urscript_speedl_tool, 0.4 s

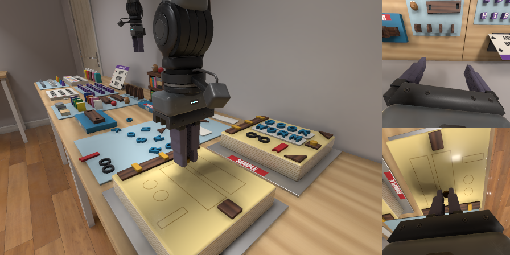R -12 188 312, 0 100 0, -76 0 -65, 15. L -307 20 1225, 0 100 0, -50 0 87, 94. Base. Camera 287, 0 39 92, 100 1 0

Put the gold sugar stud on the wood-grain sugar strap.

speedl(in_tool([0.223, 0.000, 0.006, 0.00, 0.00, 0.00]), a=5) # right
rq_move(225) # right
speedl(in_tool([0.000, 0.000, 0.000, 0.00, 0.00, 0.00]), a=5) # left
rq_move(0) # left
set_base([0.000, 0.000, 0.000])
